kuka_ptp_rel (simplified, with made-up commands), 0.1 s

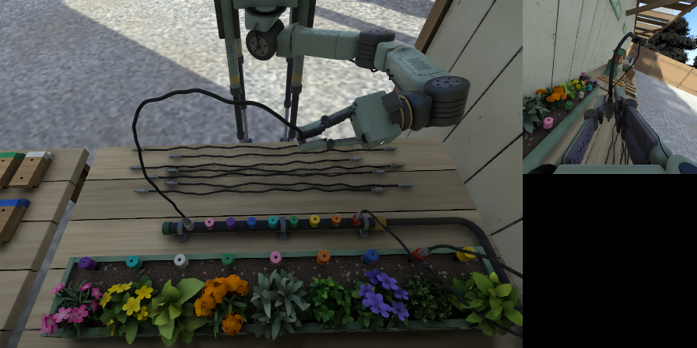R joints -64 99 75 68 11 77 49, 805 63 349, 19 -97 -16, -91 -23 35, 14. Torso joints 595. Base. Camera 1123 -18 716, -56 -1 -83, 1 100 -2

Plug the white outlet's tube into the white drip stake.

PTP_REL {A1 0.32, A2 0.17, A3 0.45, A4 3.89, A5 -1.56, A6 -7.44, A7 -2.80}
GRIP(0.0)
SET_torso({t1 -1.2})
